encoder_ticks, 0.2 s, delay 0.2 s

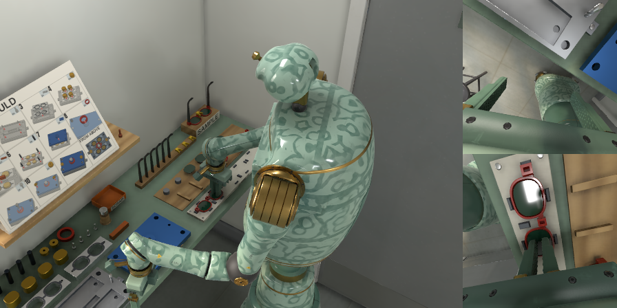R joints 4 32 -31 100 60 -103 -7, 318 -257 850, 0 -1 -100, 95 -32 0, 10. L joints 10 -5 9 97 41 -131 38, 386 263 911, 0 0 -100, 0 -100 0, 110. Torso joints 499. Base. Camera -93 1138 2321, 18 -73 -66, -97 -26 1
2099,2412,1690,3182,2735,880,1965,10,2161,1988,2151,3149,2517,555,2480,110,499,0,0,2048

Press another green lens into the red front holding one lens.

2101,2405,1684,3149,2715,914,1940,10,2165,1988,2150,3144,2516,555,2481,110,499,0,0,2048
